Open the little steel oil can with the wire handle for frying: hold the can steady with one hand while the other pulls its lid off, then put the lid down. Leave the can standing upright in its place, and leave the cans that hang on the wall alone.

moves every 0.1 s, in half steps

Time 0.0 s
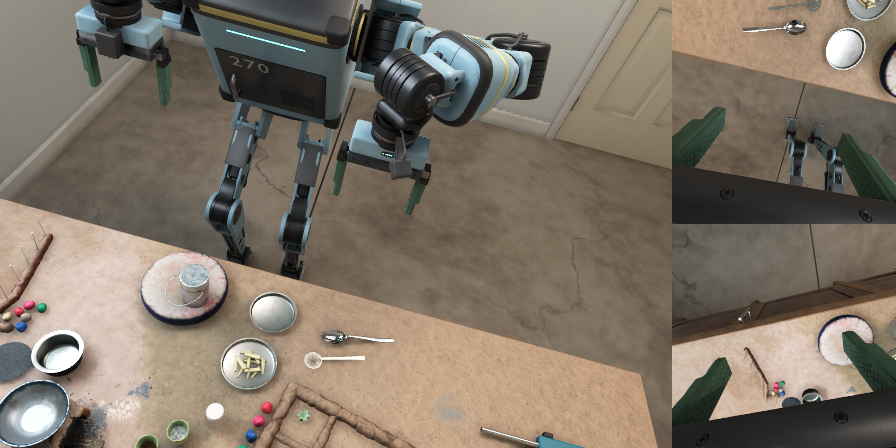C547 R434628430500600500598500480110e376590480 L537639394500600501402500521110e593597444

hold
R504506494500506500500 L493506498497504503500
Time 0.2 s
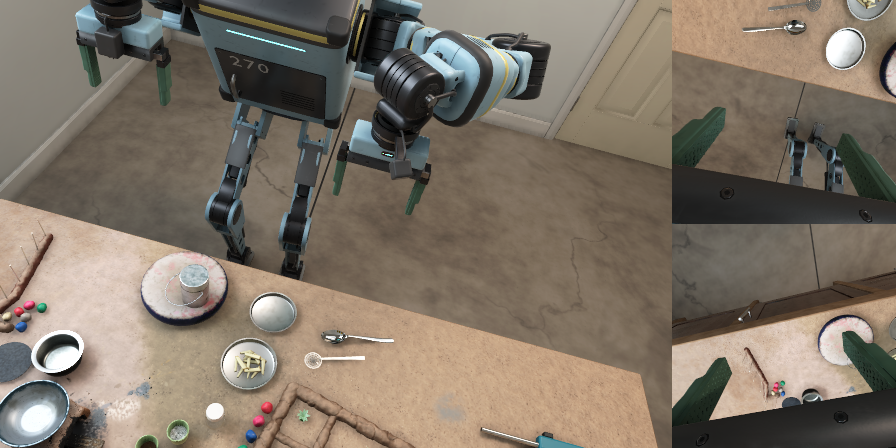C547 R434628430500600500598500480110e376590480 L537639394500600501402500521110e593597444

R509516484501516497500 L483514493494510506500
R516528473504526494500 L471524489491516510500
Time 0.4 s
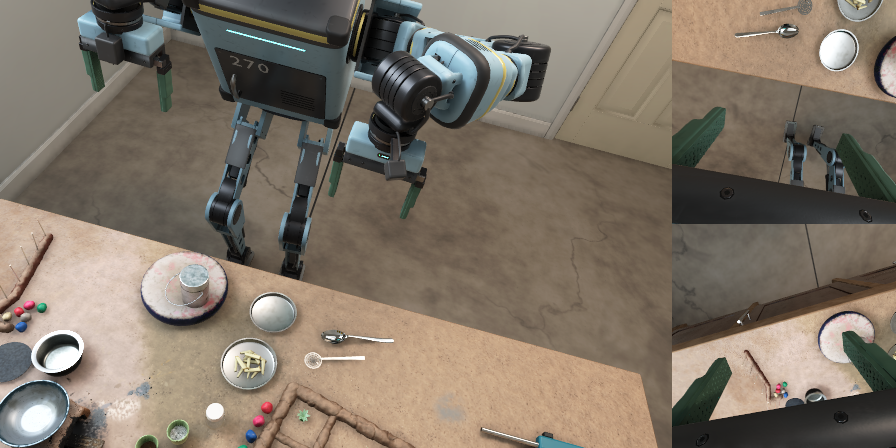C547 R435630428501600501596499472110e377590479 L534641393497600498403497526110e593598443

R520534467504532492500 L461532486486522515500
R521538465504536492500 L457536486485526518500
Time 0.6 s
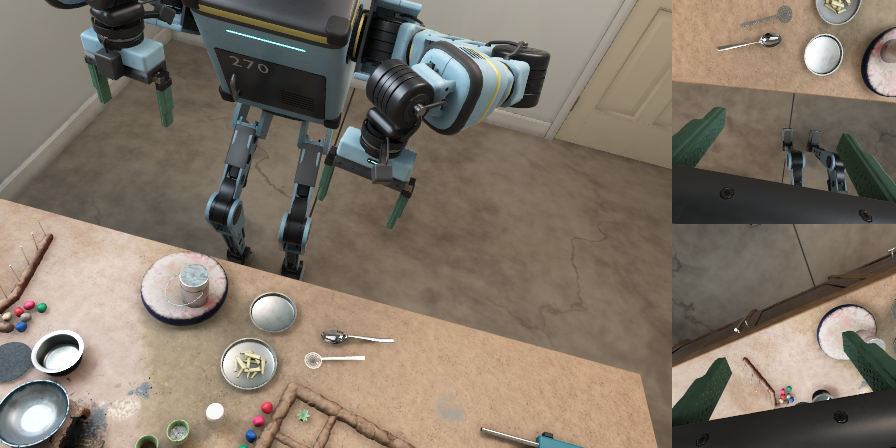C547 R437634424505600502592497460110e379592476 L530645391490599493406493534110e594601443

R521538465504536492500 L457536486485526518500
R523538464504536492500 L455536486483524517500
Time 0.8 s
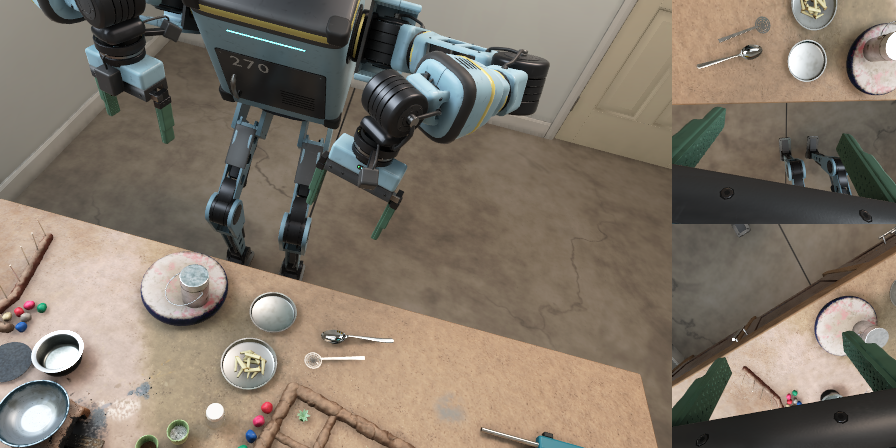C547 R440639420508600503585495448110e381594474 L525648390483598489411489544110e595604442

R523538464504536492500e520510480 L455536486483524517500
R523536464504536492500 L457534486483526519500
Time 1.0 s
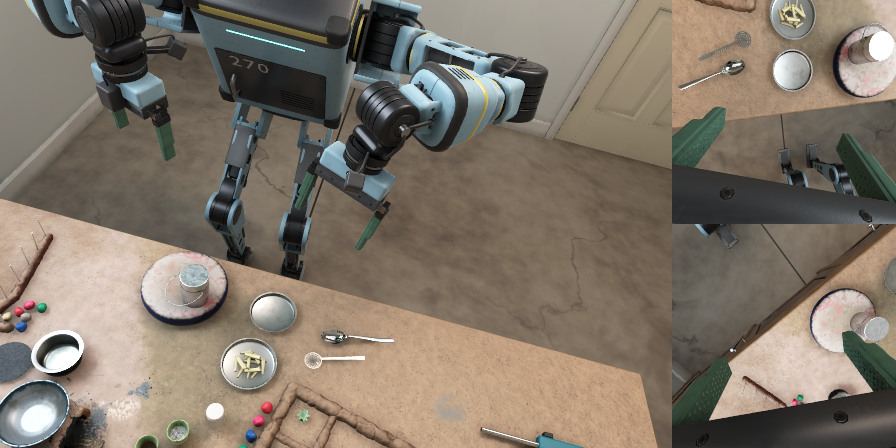C547 R442643416511599503577494436110e383595471 L520652389475596485416487553110e595607442

R521536463504536492500 L457534486485526518500
R521538463504536492500 L457536486485524516500e502526495
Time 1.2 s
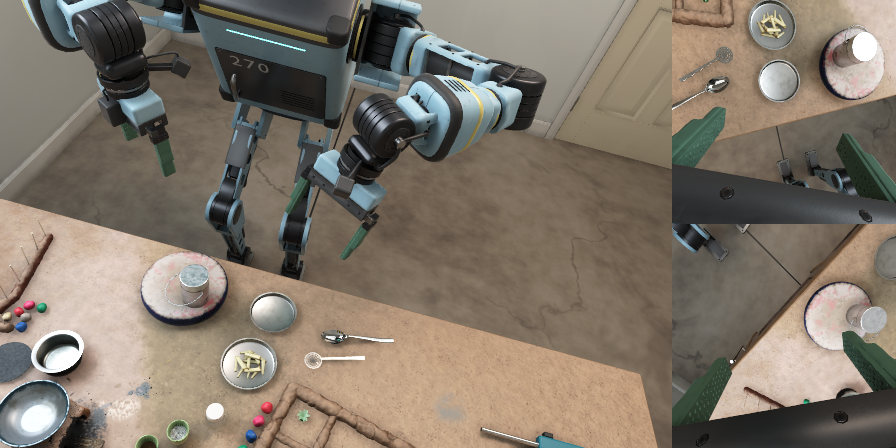C547 R445647412514599503567493426110e385597469 L515656387467593483423484561110e596610441

R521538463504536492500 L455536486485524516500e501520496
R523538464504536492500 L455534488483524519500
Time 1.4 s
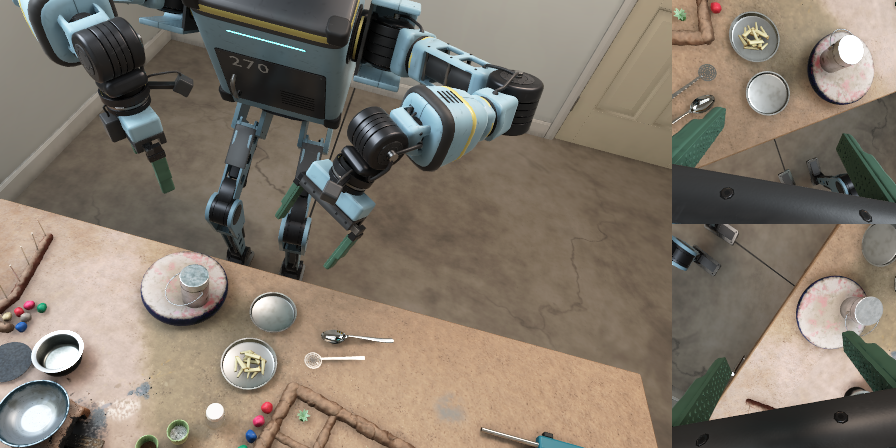C547 R447651408517598503556492418110e387599467 L510660386460590481430483569110e596612440

R523536462502536495500 L455534488483526519500
R524540461502536495500 L455534488485526518500
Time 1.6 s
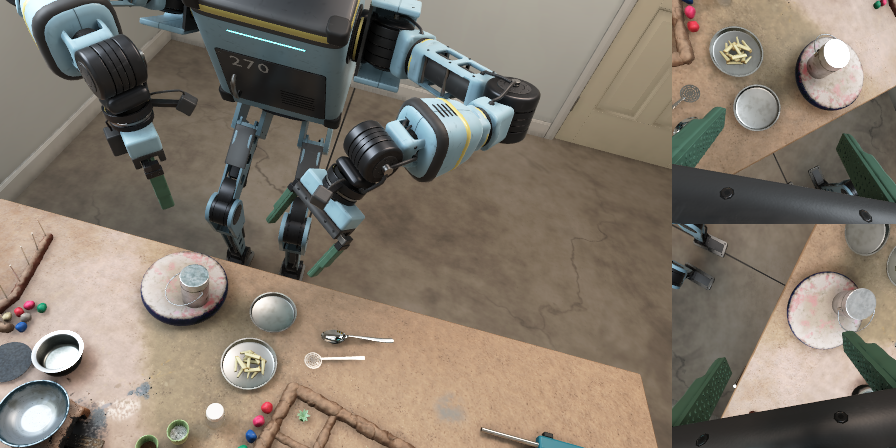C547 R449655404520598501544492411110e390602464 L505664384452585480438483577110e595616439

R525542457504536492500 L455534488485524516500
R525542457504536492500 L456532490485524516500
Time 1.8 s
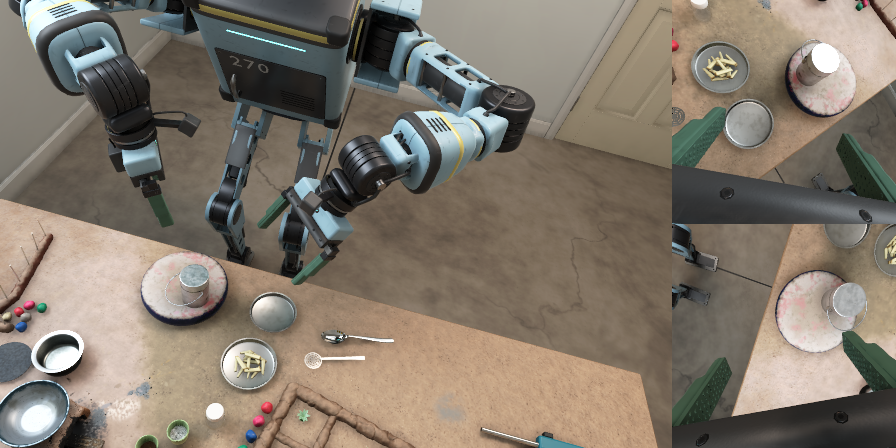C547 R452660399523597500531493405110e392605462 L500668383445581480446484583110e594620438

R525540457504536492500 L456534490483524519500
R523538458504536492500 L456534490483524519500
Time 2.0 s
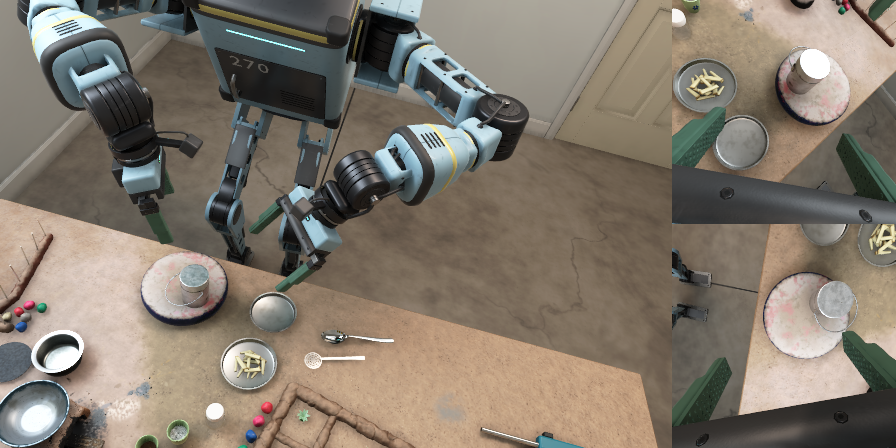C547 R455664395525597499518494402110e396608460 L496672382437575480455486588110e593624437

R523536458504536492500 L458534490485524516500
R524532460502536493500 L456532490485526516500
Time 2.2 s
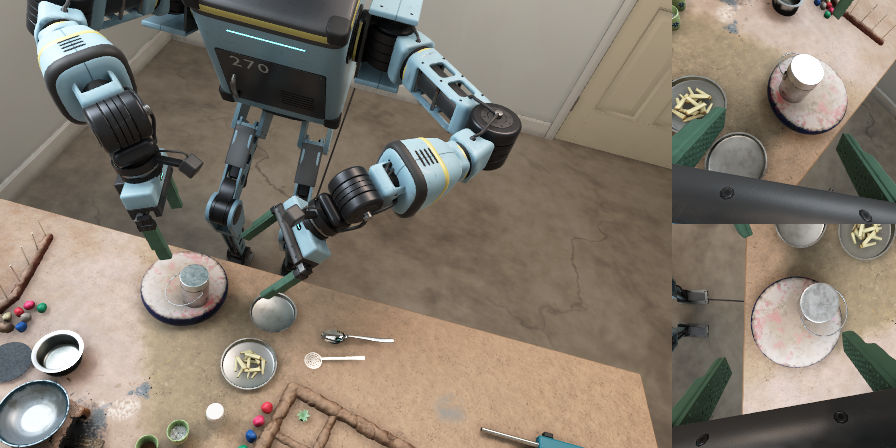C547 R457668390528596497504495400110e399611458 L491675381431571483465489593110e591629436

R522530460502536493500 L456534490485526518500
R521528463504536492500 L459532491483524519500
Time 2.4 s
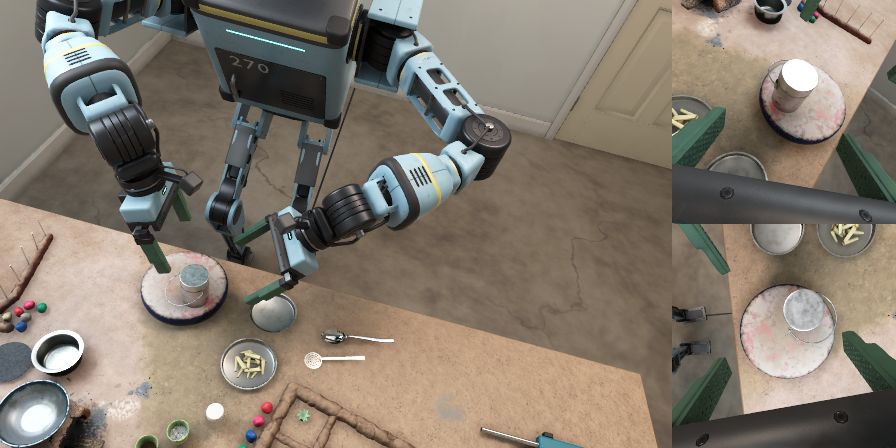C547 R460671386529595494490496401110e403613456 L486679380425565486475492596110e589635435

R519526465504536492500 L459532491483524517500e469552490
R518522468502532493500 L461530493486522515500e470546494
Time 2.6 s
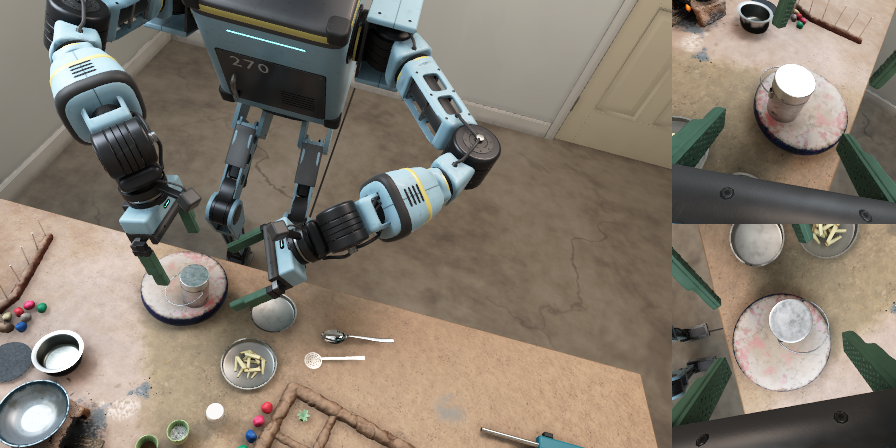C547 R462674382531595491477499403110e406616455 L482682379420559489484496599110e586641434

R515516471502528495500 L468524494488518513500
R510510481501518497500 L480516497492512507500
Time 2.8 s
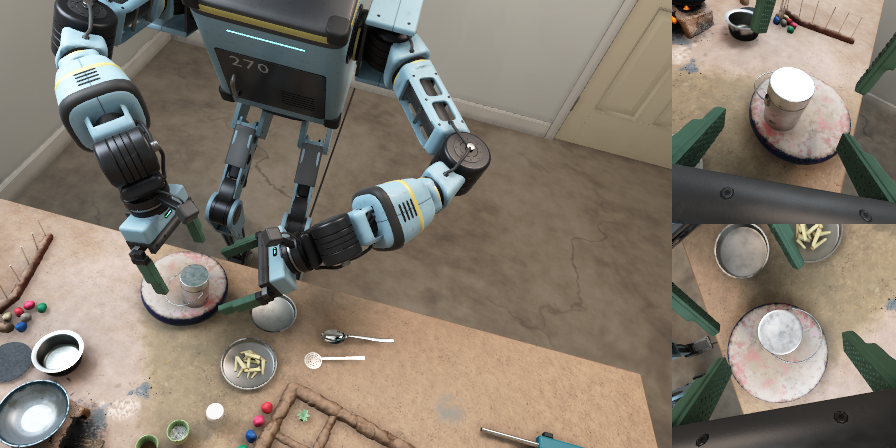C547 R463675379532594489468500405110e409617454 L478685379417555492490499599110e583645433

R504504492499508498500 L493506498497504503500
R499500498
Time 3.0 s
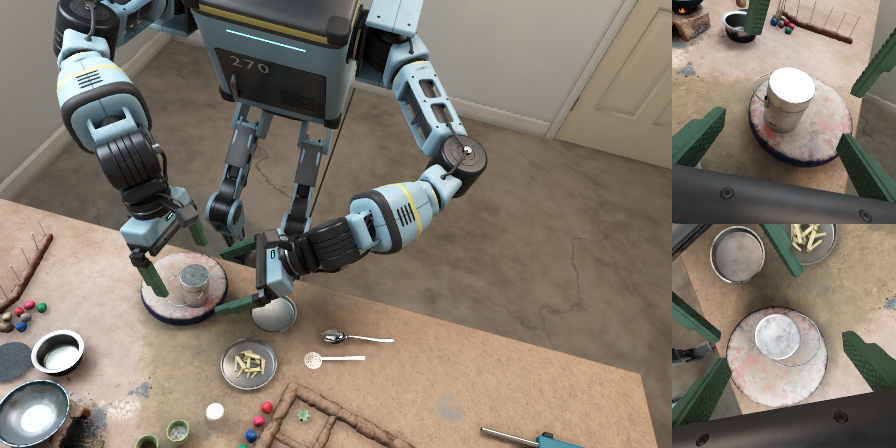C547 R463676379532594488466500406110e410618453 L478685379416554492491500600110e581647433

hold
R500500500500500500485
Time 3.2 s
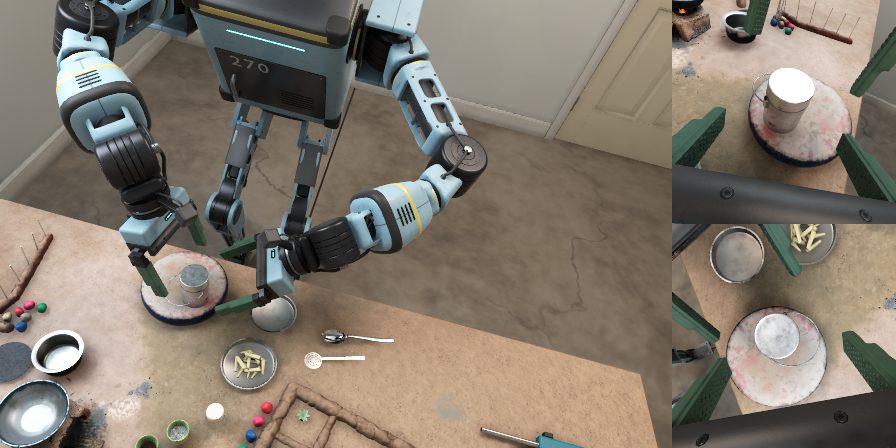C547 R463676379532594488466500406110e410618453 L478685379416554492491500600110e581647433

R504502501500494500500 L493504498500494500500
R509506501500484500476 L483510500499484503500
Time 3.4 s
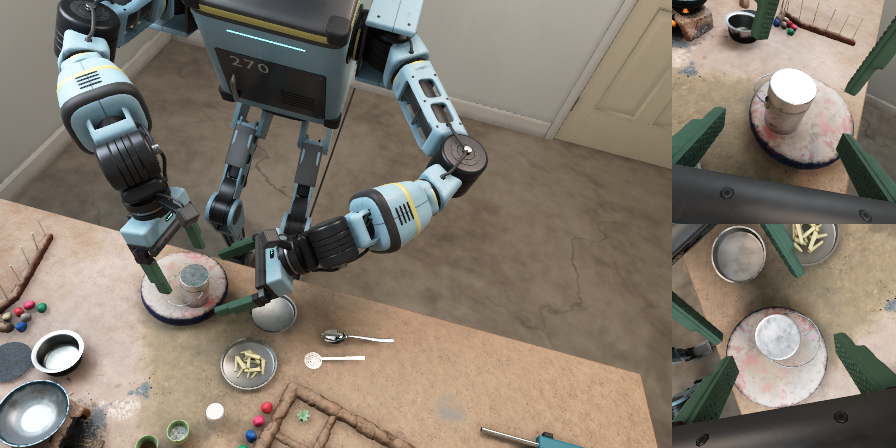C547 R464676379533594489469500405088e410618453 L477686379417554489487500599110e581647433

R513510502500476500500 L474516499499474504500
R515512499500472500500 L469520496499468504500
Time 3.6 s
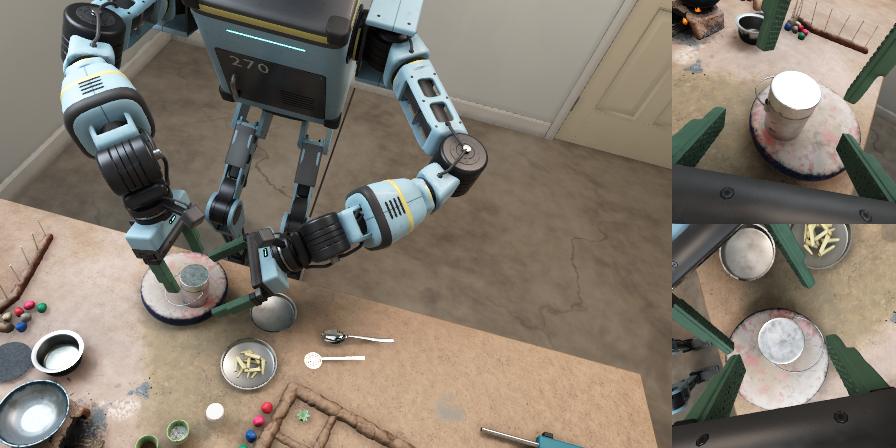C547 R465677379534594492478500402080e412620453 L474688378417553480476500597110e581646433

R515514499500478500500 L465520498499476504500
R513518500501488502500 L465520498499490503486e471488485
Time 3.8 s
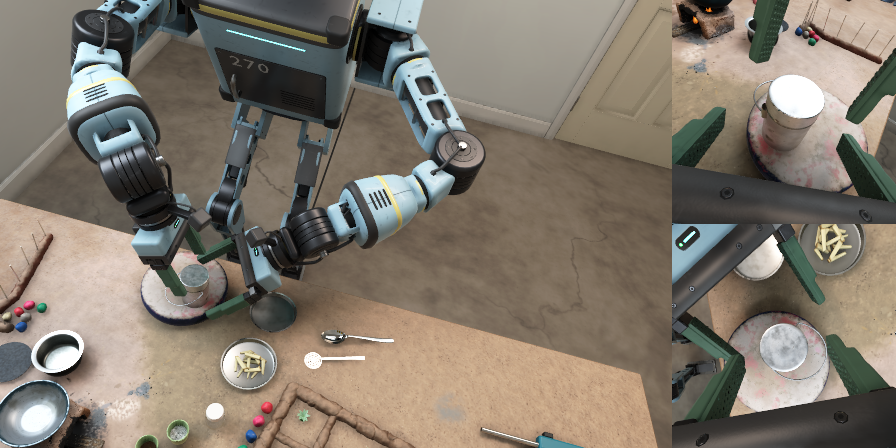C547 R467679379534594495485500401080e416622452 L470690378418551474469500595109e580644432

R510518499 L466520495
R508518499500500500460 L471516491500500500460
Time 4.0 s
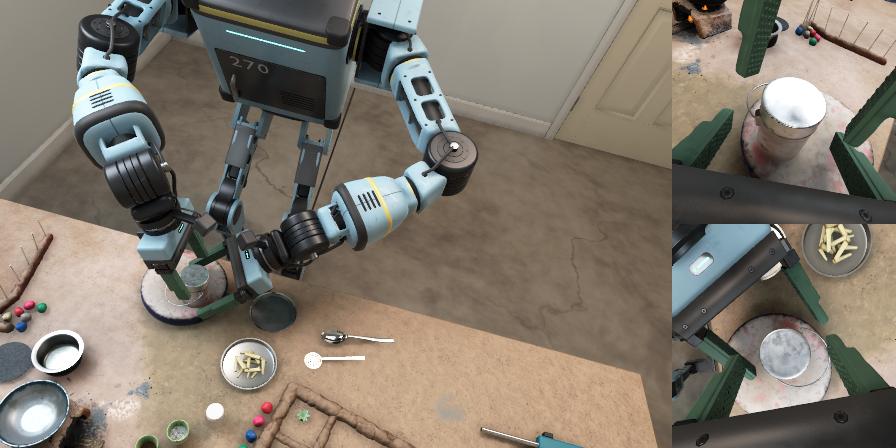C547 R468681378533594495486500401080e418623452 L467692378418551474469500595089e576643431

R504510499500500500460 L481512494500500500460
R503506501500500500460 L490506497500500500460
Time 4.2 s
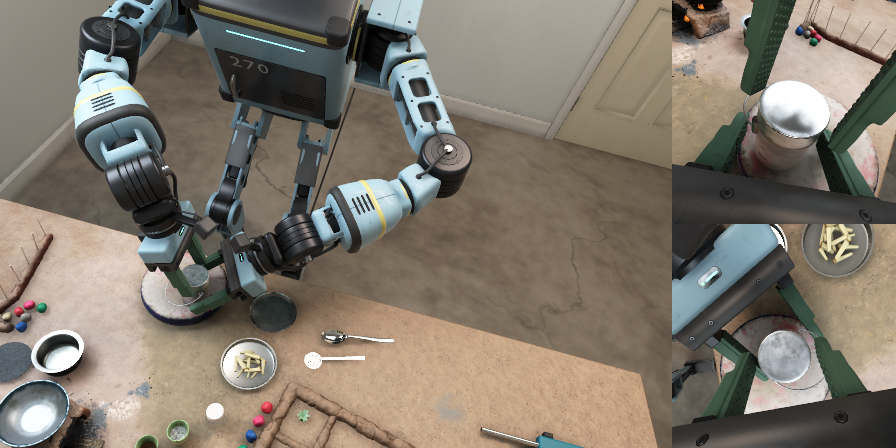C547 R468682378534594496487500401052e419624451 L465693377418551474469500595060e574645430

R502502499500500500460 L500502500500500500460
R500502500500500500460 L500500500500500500460
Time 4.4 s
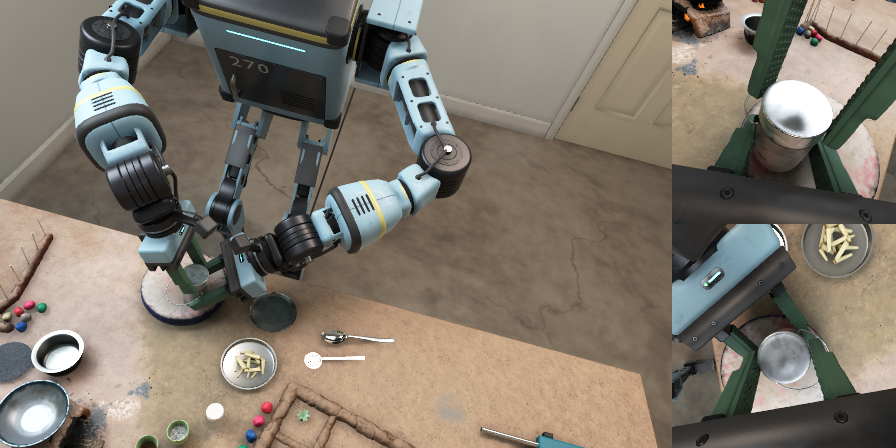C547 R468682378534594495486500401049e419624452 L465693377418551473469500595048e573645430

R502504499500500500490 L498500501500500500490
R502502499500500500490 L498500501500500500490
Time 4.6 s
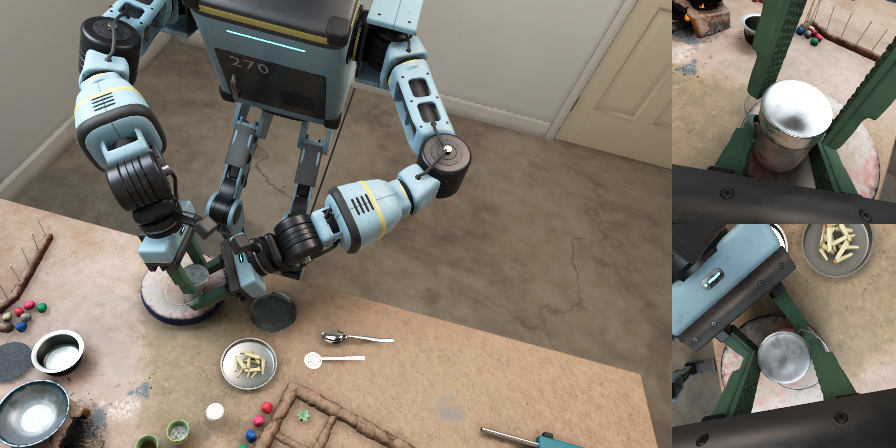C547 R468682378534594496486500401048e419624451 L465693377418551473469500595047e573645430

R502502499500500500490 L500500500500500500490
hold
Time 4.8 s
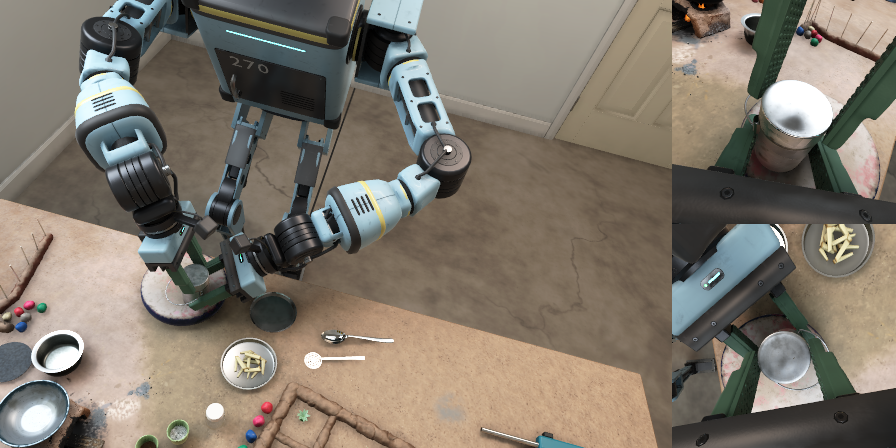C547 R468682378533594496486500401048e419624451 L465693377418551473469500595047e573645430

hold
hold
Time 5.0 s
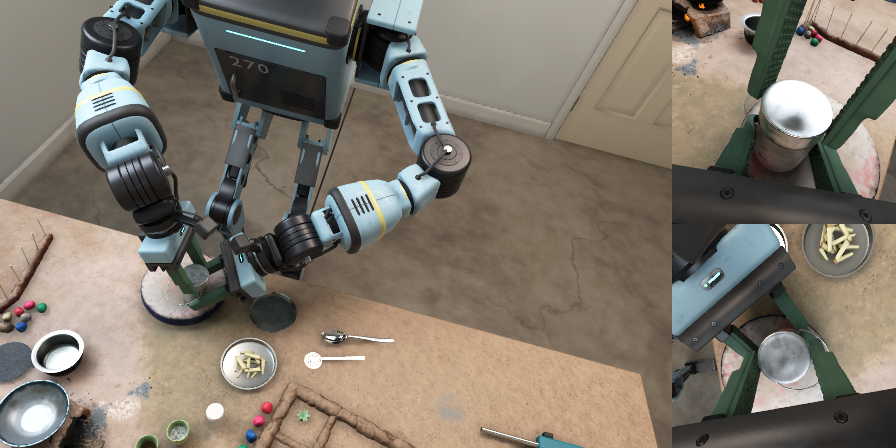C547 R468682378533594496486500401048e419624451 L465693377418551473469500595047e573645430

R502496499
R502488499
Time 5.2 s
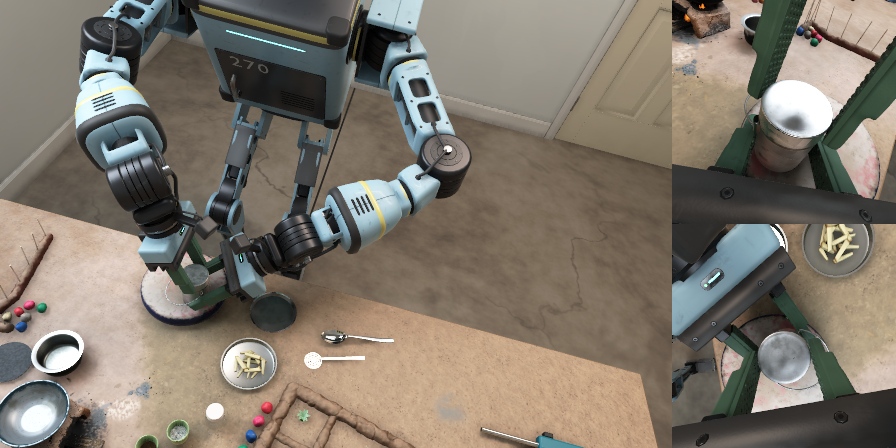C547 R468681378533594496486500401048e419624451 L465693377418551473469500595047e573645430

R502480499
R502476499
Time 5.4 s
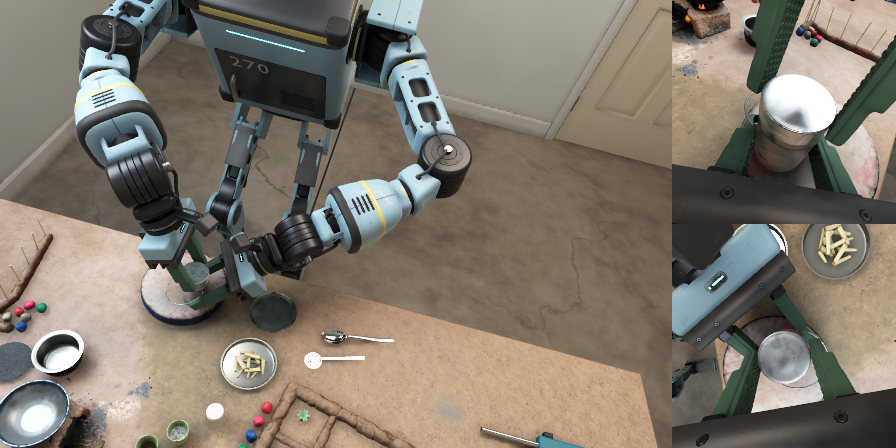C547 R469680378533594496486500401048e419623452 L465693377418551473469500595047e573645430

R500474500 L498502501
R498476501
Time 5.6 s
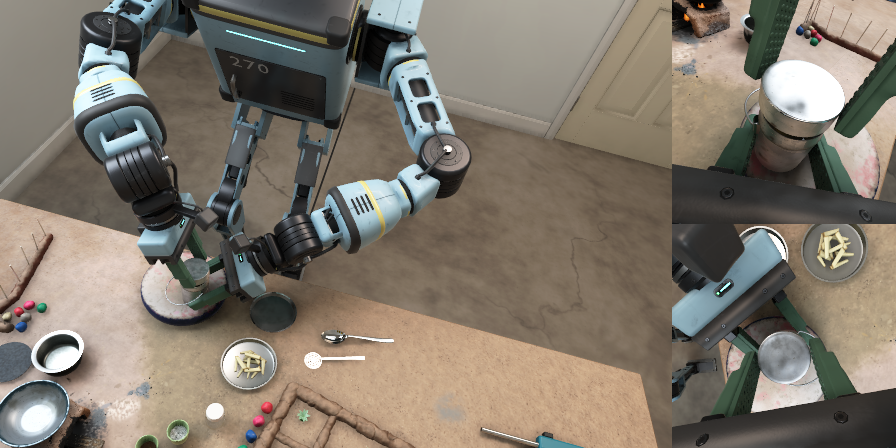C547 R469676378534594496486500401049e419622452 L465693377418551473469500595047e573645430

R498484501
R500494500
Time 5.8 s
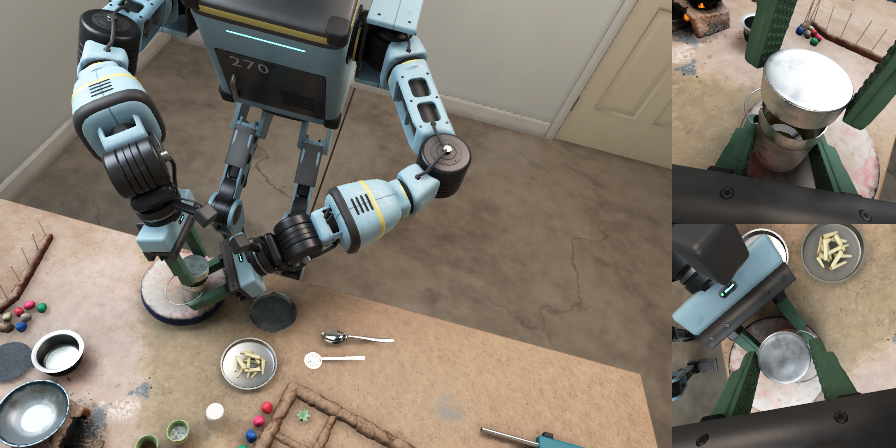C547 R468675378534594496486500401050e419621452 L465693377418551473469500595047e573645430

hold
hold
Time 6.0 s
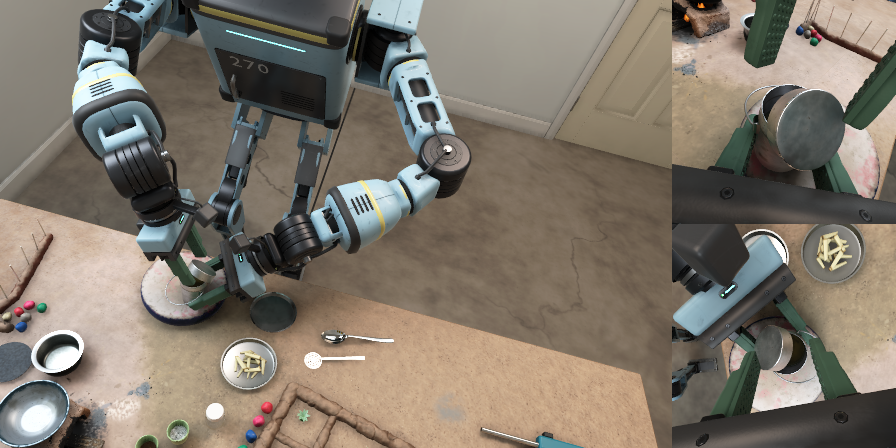C547 R469675378534594496486500401049e419621452 L465693377418551473469500595047e573645430

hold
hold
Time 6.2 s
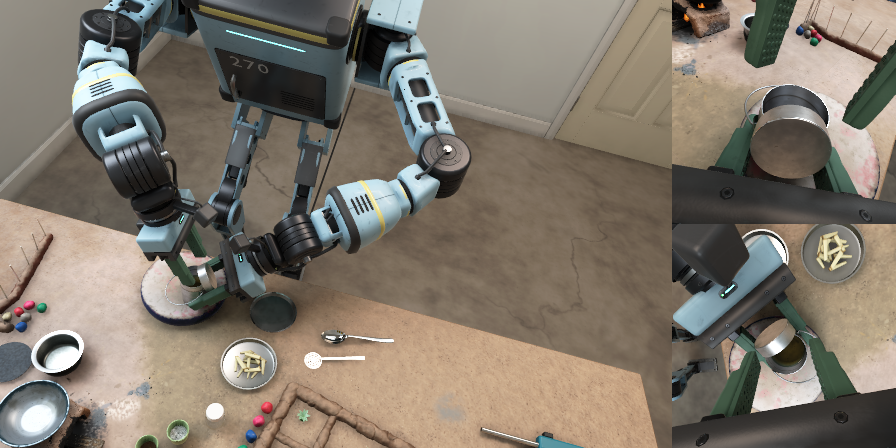C547 R469675378534594496486500401049e419621452 L465693377418551473469500595047e573645430

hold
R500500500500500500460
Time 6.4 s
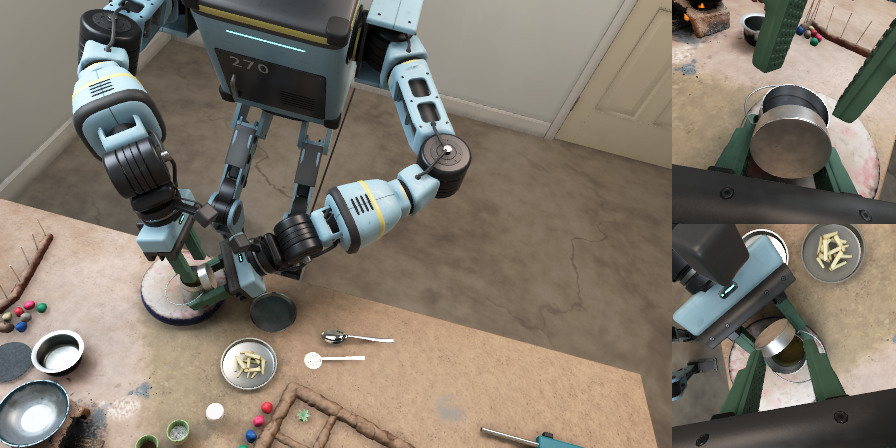C547 R469675378534594496486500401038e419621452 L465693377418551473469500595047e573645430

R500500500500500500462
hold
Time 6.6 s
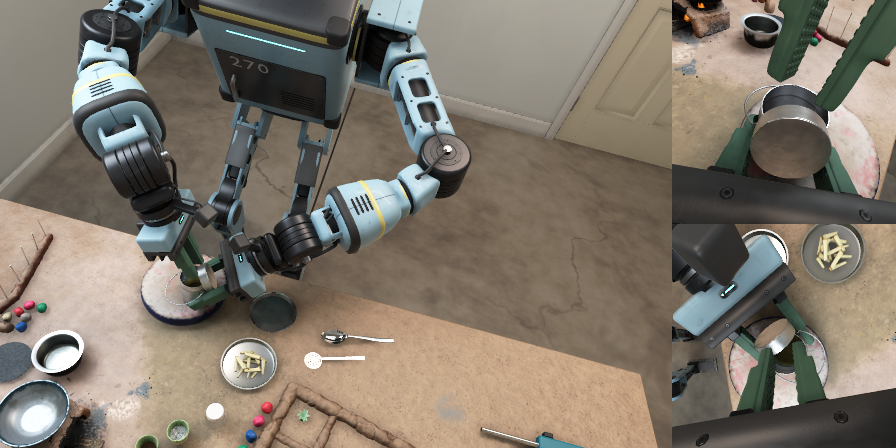C547 R469675378534594496486500401019e419621452 L465693377418551473469500595047e573645430

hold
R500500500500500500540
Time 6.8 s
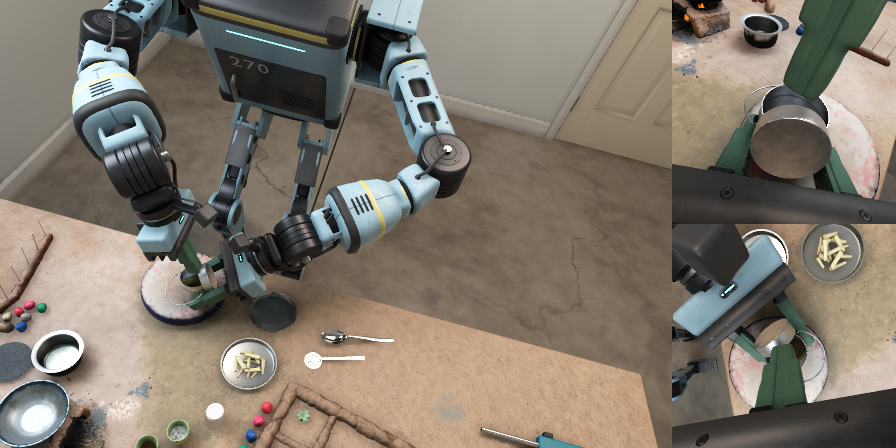C547 R469675378534594496486500401000e419621452 L465693377418551473469500595047e573645430

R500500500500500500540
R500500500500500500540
